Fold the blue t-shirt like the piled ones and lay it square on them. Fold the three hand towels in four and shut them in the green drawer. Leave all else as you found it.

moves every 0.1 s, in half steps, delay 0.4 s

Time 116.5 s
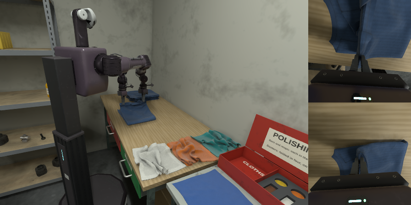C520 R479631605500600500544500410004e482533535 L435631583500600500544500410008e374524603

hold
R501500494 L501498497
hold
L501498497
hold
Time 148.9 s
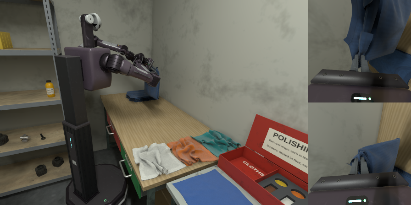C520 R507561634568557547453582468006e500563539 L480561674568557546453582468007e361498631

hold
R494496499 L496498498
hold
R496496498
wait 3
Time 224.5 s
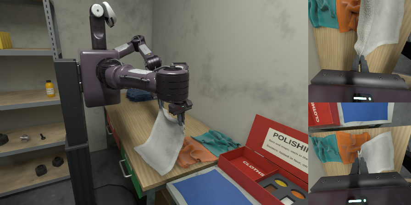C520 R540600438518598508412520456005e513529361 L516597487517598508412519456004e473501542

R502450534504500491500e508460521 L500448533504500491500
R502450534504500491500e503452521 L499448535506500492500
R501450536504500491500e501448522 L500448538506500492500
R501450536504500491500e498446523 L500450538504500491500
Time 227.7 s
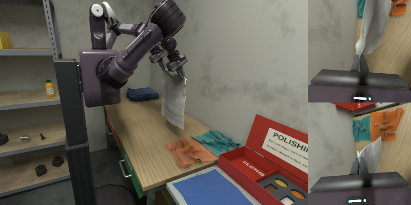C520 R545548479547585523424552462005e510483390 L520543531548585524424553462004e429476560

hold
hold
hold
hold
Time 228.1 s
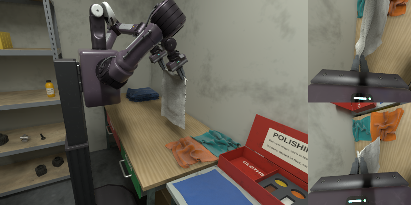C520 R545548479547585523424552462005e510483390 L520543531548585524424553462004e429476560

hold
hold
hold
hold
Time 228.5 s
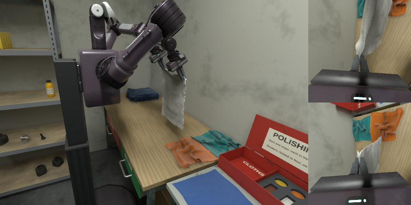C520 R545548479547585523424552462005e510483390 L520543531548585524424553462004e429476560

hold
hold
hold
hold
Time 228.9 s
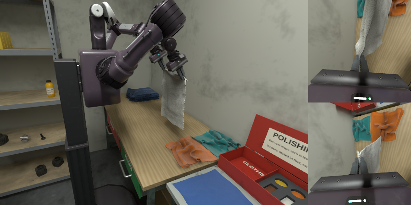C520 R545548479547585523424552462005e510483390 L520543531548585524424553462004e429476560

hold
hold
hold
hold
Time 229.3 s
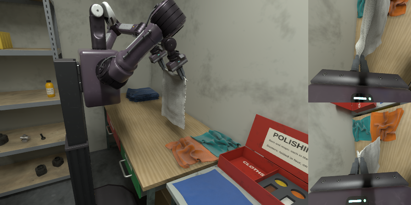C520 R545548479547585523424552462005e510483390 L520543531548585524424553462004e429476560

hold
hold
hold
hold
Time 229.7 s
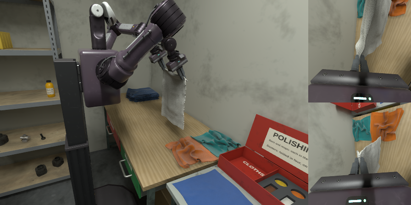C520 R545548479547585523424552462005e510483390 L520543531548585524424553462004e429476560

B499505500
B496515501
R495498502 B493525501
B490535501
B488543502
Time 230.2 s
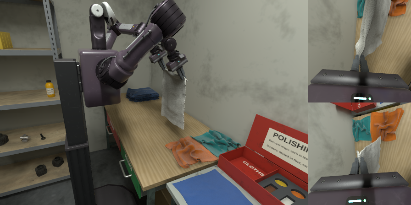C520 R545548479547585523424552462005e510483390 L520543531547585524424553462004e429476560

B486550502
B485555502
B484559502
B483560503
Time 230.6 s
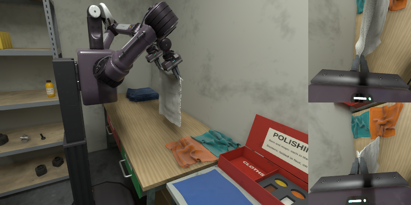C520 R537548488547585523424552462005e504483398 L512543540547585524424553462004e422477568

B483559503
B484557503
B485554502
B487548502
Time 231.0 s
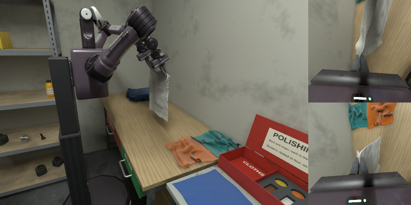C520 R520548509547585523424552461005e488483417 L494542560547585524424553462004e406476586

B489541502
B491533501
B493524500
B496513500
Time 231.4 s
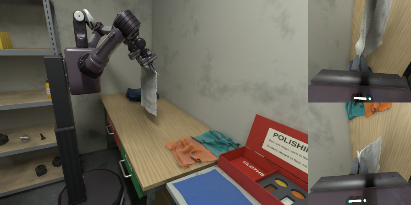C520 R502548530547585523424552460005e471483437 L476542581547585524425553461004e387476606

hold
hold
hold
hold
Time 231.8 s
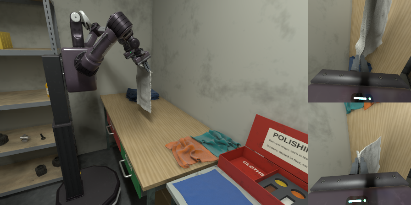C520 R493548541547585523425552460005e460483449 L467543592547585524425553461004e377476618

hold
hold
hold
hold
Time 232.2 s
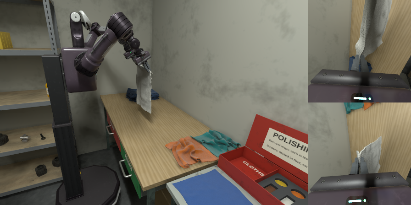C520 R494548539546585524424552461005e460483450 L468543590547585525425553461004e376476618

hold
hold
hold
hold
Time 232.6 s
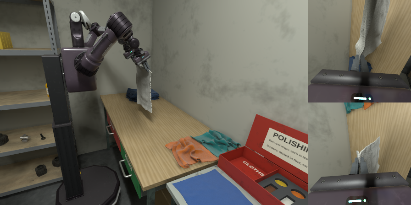C520 R493548540547585524425552460005e460483450 L467542591547585524425553461004e376476619

R498498504 L498498504
R504500506 L505500507
R512502512 L513502515
R519506520 L519502520500500500500
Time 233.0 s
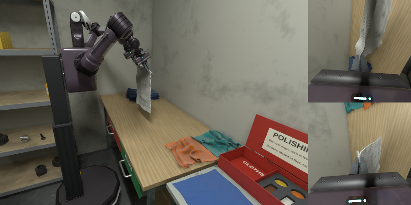C520 R493548540546585524424552460005e460483450 L467543591547585525425553461004e376476619

R524510527 L526504528
R529512532 L529508532
R530514535500502500500 L529510536500502500500
R529516536 L531512537
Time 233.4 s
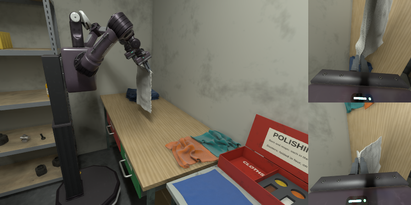C520 R495549542546585524424552460005e460483452 L469543593547585524425553461004e376477619

R526520537 L528516538500500500500e516512503
R525524536e512506544 L525518536500500500500e516510503
R519526534502500501500e510506543 L519522534e514514507
R514526531 L516524532500500500500
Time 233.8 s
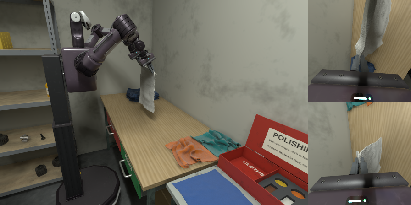C520 R502552549546586523424551461005e463484459 L476545601546585524424552461004e379479620

R509528527 L508526529
R504532524500502500500 L503526526500502500500
R498532521 L496528522499502502500
R493534519500500500500 L490530520
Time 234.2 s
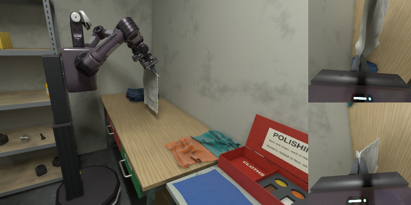C520 R507559559545586523423551461005e466485470 L482551610545586523423551461004e382483622

R488538516499500502500 L486536520499500502500
R485542517498500504500 L484542519498500504500
R486544515498500504500 L484544514498500504500
R486544511498500504500 L483540507497500505500e505512507
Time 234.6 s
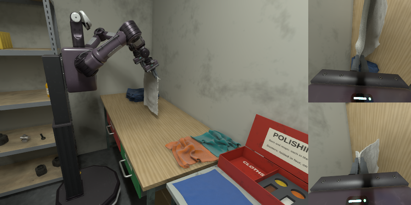C520 R508565563545587522422550462005e468488475 L482557615544587522422550462004e382485625

R479540498498500504500 L476536495497500505500e505508504
R470536488497500505500 L469532482497500505500e502508505
R461532479497500505500 L460532476496500507500
R459532475496500507500e504508495 L459532475496500507500
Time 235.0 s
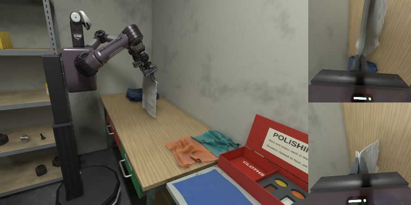C520 R505575567542588521421547461005e470492481 L479566619542588521421547461004e381490629

R460534476496500507500e505508498 L460534478496500507500
R463534480496500509500e507512499 L462534482496500509500
R465536481496500509500e508514502 L466534483496500509500
R465536481496500509500 L466536483497500510500
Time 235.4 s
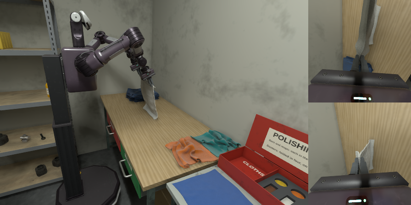C520 R499583565539590519419543460005e472494482 L473574616538591519419542460004e380491631

R465536481496500509500 L465534481496500509500
R465536481496500509500 L465534481496500509500
R465534481496500509500 L465534481496500509500
R464534482496500509500 L465534481496500509500
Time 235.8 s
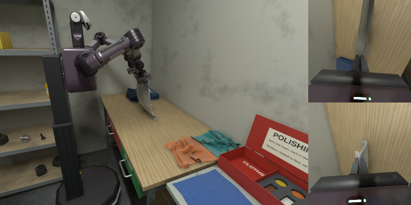C520 R491591561533593516417537459005e473496482 L465582612533593516417536459004e379493632

R464536482496500509500 L465534481496500509500
R465536481496500509500 L464534482496500509500
R465534481496500509500e506514505 L464534482496500509500e507528512
R463534480496500509500e505514507 L465534481496500509500
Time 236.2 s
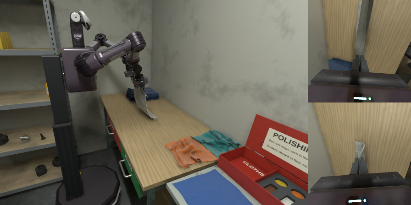C520 R484599557528595513415531458005e475500482 L458590608527595513415530457004e380496634

R462534482496500509500e507520508 L464534482496500509500
R464534482497500510500e506518505 L464532482496500509500
R465534481496500509500e506518505 L463532480496500509500
R463532480496500509500 L465530481496500507500
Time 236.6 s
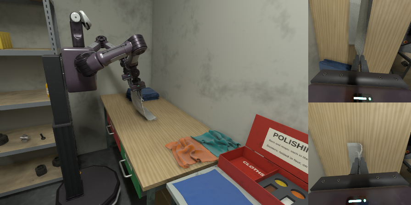C520 R476607553521597510413524457005e476503483 L450598604521597510413523457004e380500636

R463530480496500509500 L464530482496500507500
R467530482496500509500 L466528483496500509500
R468528484496500509500 L470526483496500509500
R471524486496500507500 L472524484496500507500e509520504
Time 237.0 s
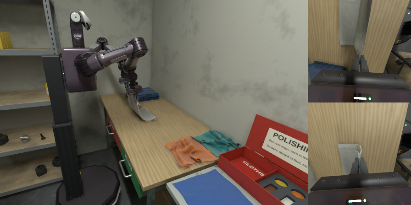C520 R469615550515599507412517456005e477507484 L443605601515599507412516456004e381504637

R478518487497500505500 L475518488499500506500e505524509
R481514489498500504500 L480514490498500504500e504526506
R485510490498500504500 L486510491498500504500
R489506495 L492504494
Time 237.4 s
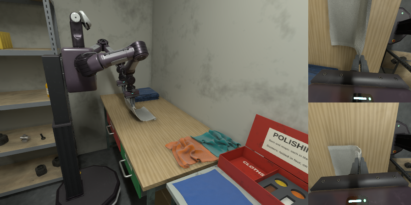C520 R462622546509599504411510456005e479511485 L436612597509600504411510456004e382507638

L495500496
R499500497 L496500498
hold
hold
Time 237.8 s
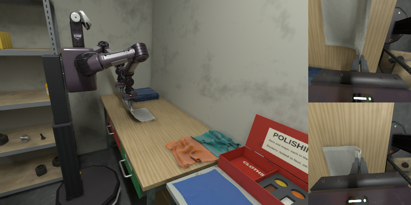C520 R458625544506600503411507456005e479514486 L433615596506600503411507455004e382511640

L499498497
hold
L500498496
R500498496 L501498494
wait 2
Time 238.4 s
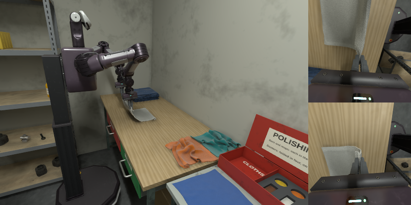C520 R458625544506600503411507456005e479514487 L433615596506600503411507455004e382511640

hold
hold
hold
hold
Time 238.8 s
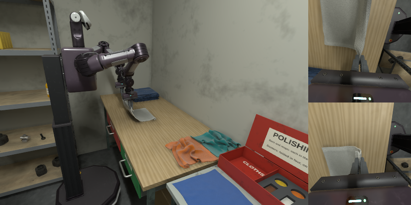C520 R458625544506600503411507456005e479514486 L433615595506600503411507455004e383511640

R501500498 L502500501
R506502501501500498500 L507502504501500498500
R512504503502500496500 L515506505502500496500
R517506506503500495500 L522508509504500493500
R522508509504500493500 L527512513504502491500e508518502
R526508510504500491500 L531514515504502491500e506528505
R526508510505500489500 L534516517505500489500e511524501
R528510511505500489500 L534516517505500489500e512518499
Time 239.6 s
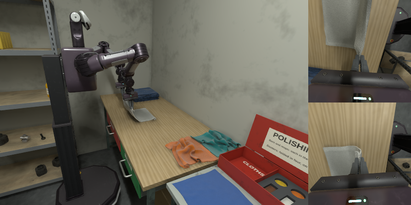C520 R460625545508600504411509456005e479514486 L435616596508600504411509455004e383512640

R528512511505500489500 L533516514505500489500e512514497
R528512511505500489500 L534518517505500489500
R527512513505500489500e499506511 L534518517506500487500
R525512512506500487500e499504511 L532518516506500487500
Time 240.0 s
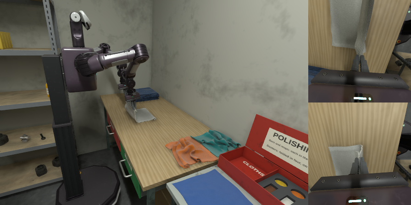C520 R465627548514599507412516456005e479515488 L442619600515599507411516456004e385516640

R523512511506500487500e500508509 L532520516505500489500
R522514513505500489500 L532520516505500489500
R524516514505500489500e505526504 L532520516505500489500e510524498
R526514515505500489500e506534496 L533520518505500489500e505534503
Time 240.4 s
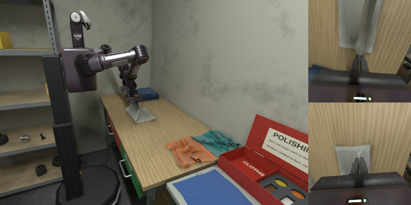C520 R472630551522597510413524457005e479517490 L450623604522597511413525457004e387519640

R527516513504500491500 L537520520504500491500e506532501
R526516515507500490500 L538522518504500491500
R525516517507500490500e504532502 L536522518505500489500
R524518514505500489500e505542498 L535522519505500489500
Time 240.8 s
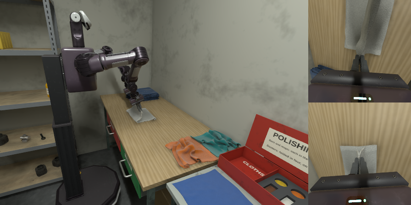C520 R477634554529595514415533458005e479520491 L457628608529595514415533458004e389523640

R523518511505500489500e503532504 L533524518504500491500
R522520513505500489500e497524510 L532526516504500491500
R519522511505500489500e499534502 L529526514504500491500e512532495
R515520510505500489500e498540495 L525524512504500491500e505538498
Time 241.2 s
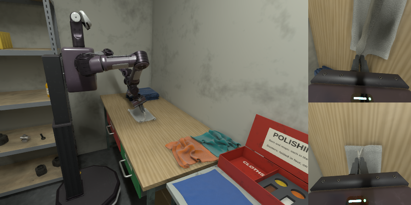C520 R483638558535592518418540459005e480526492 L465633613535592517418539459004e391528639

R511520505505500489500e501532498 L517528511505500489500
R507522504504500491500 L513530506505500489500
R502524501 L507530504504500493500
R499524497502500496500e499528497 L504528502503500495500
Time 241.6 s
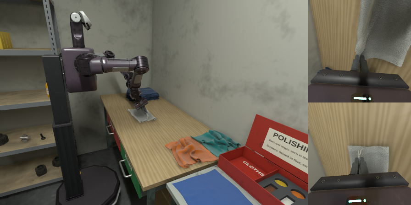C520 R488643561542588521421547461005e480533492 L473640617541589520420545461004e393533638

R497524496e499532493 L499528497
R495522496e499528493 L495526496
R496514498 L495518496
R496508498 L495512497e499518497
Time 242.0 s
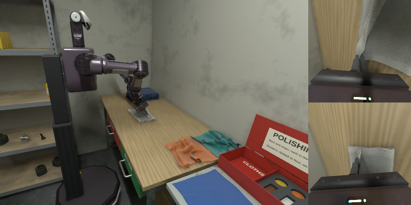C520 R490648563547585523424552462005e480539493 L476646619546586523423551462004e394539637

L498504499501500498500
L498500499
R499500497
hold
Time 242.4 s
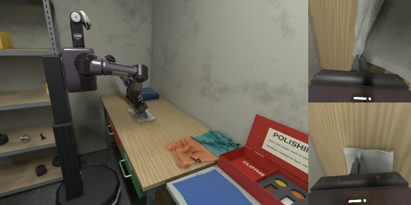C520 R490653562547585524424553462005e480544491 L476652619547585523424552462004e395542636

hold
R501494498 L498492499
R504486497 L498484499
R507474499499500502500 L501470498500500500500
R511464501498500504500 L500458496499500502500
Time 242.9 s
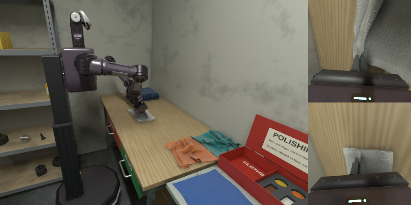C520 R490653562548585524424553462005e480544491 L476653619547585523424553462004e394544637

R515452501498500504500 L499446497500500504500
R516444503498500504500 L499436497500500504500
R520438505498500504500e504462493 L502428496498500504500e497464505
R522434504498500504500e504458493 L502428496498500504500e499462502
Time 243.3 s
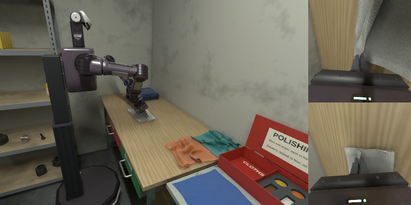C520 R490650562547585523424552462005e480543490 L476650619547585523424553462004e393542637

R526432506498500504500e504464493 L504426497498500504500
R527432509e500464496 L504424497498500504500
R529432510 L507424499
R529432510501500498500 L513424502501500498500
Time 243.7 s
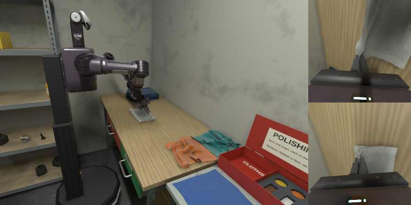C520 R494639563544587522422549461005e481536488 L476637618545587522422550462004e391535639

R529432510502500496500 L517424506502500496500
R531430513502500496500 L522422509504500497500
R532432516502500496500 L526424510504500497500
R533434514502502496500e493470505 L530426512e510468489
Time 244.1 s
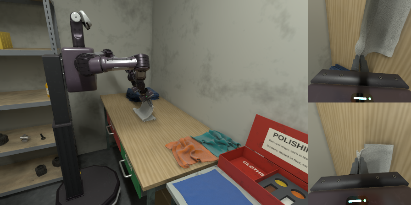C520 R500624566542588521421547461005e482527486 L477620618543588521421548461004e389527640

R533434514502502496500e492470507 L533426514502500496500e513468486
R535436515502500496500e494476508 L535428515
R537440516503500495500e494480513 L535430515502500496500
R539442517 L537434516503500495500
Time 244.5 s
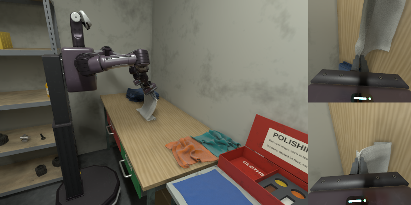C520 R507609569544587522422549461005e481521485 L482604621544587522422550462004e389521640

R540444517503500495500 L539436517503500495500
R542446518503500495500 L540438517503500495500
R544448519504500493500 L542442518504498493500
R548448521504500493500 L546444520504498493500
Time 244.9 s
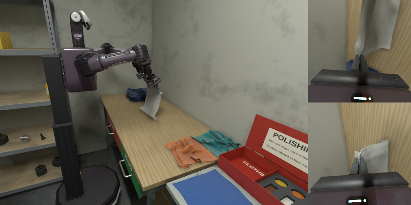C520 R515596573546586523423552462005e480515486 L490588624546586523423551462004e391514637

R549452522504500493500 L549446524505500494500
R551454523504500493500 L551450523504500493500
R549458522504500493500 L551454523504500493500
R546462520504500493500 L549458524504500493500
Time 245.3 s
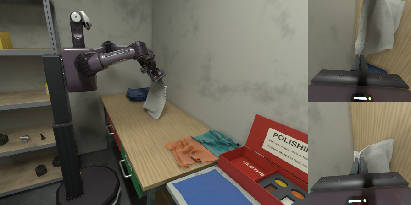C520 R525584578549584524425555463005e478511489 L499575629549584524425555463004e394511634

R540468517504500493500 L541466520504500493500
R533474514 L533474514503500495500e533494469
R521482508502500496500 L522480509
R512488503 L513484504502500496500
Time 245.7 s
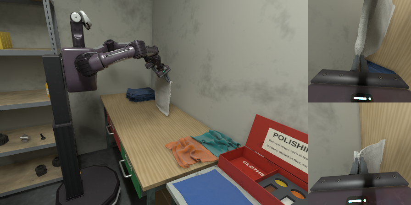C520 R536575583552581526427558464005e476510495 L510565634552581526427558464004e400508629

hold
hold
L496498498
hold
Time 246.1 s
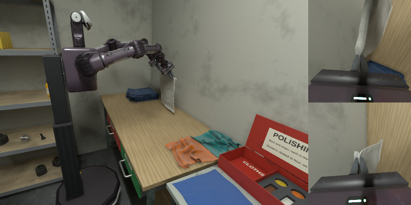C520 R544569587555579527429561465005e473510501 L519559639555579527429561465004e406506623

hold
hold
hold
L496498498
